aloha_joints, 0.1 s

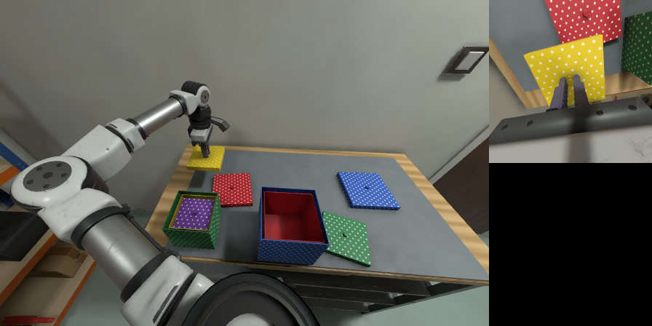R joints -68 104 87 93 77 93 64, 743 190 157, 0 1 -100, -100 -1 0, 12. Torso joints 611. Base. Camera 252 6 587, 72 6 -69, 8 -100 0
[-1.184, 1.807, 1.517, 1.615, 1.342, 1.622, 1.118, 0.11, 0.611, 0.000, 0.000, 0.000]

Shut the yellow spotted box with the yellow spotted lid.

[-1.318, 1.839, 1.449, 1.779, 1.284, 1.646, 1.074, 0.00, 0.611, 0.000, 0.000, 0.000]
